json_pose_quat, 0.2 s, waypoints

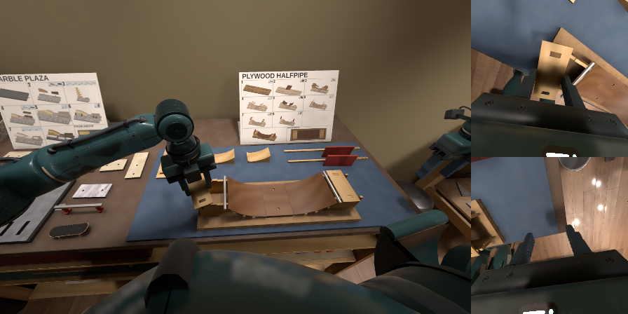R 258 -629 1013, -2 -1 -100, -20 -98 1, 60. L 394 4 996, 0 -5 -100, 12 -99 5, 47. Base. Head -15 45. Camera 108 -21 1378, 68 -19 -71, -26 -96 0
{"right": {"position": [0.258, -0.629, 1.013], "rotation": [0.006, 0.995, -0.103, -0.009], "gripper": 0.060}, "left": {"position": [0.394, 0.004, 0.996], "rotation": [0.027, 0.998, 0.060, -0.004], "gripper": 0.047}, "base": [0.000, 0.000, 0.000], "head": [-0.267, 0.784]}

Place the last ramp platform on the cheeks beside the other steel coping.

{"left": {"position": [0.393, -0.023, 0.992], "rotation": [0.036, 0.998, -0.054, -0.005], "gripper": 0.041}}
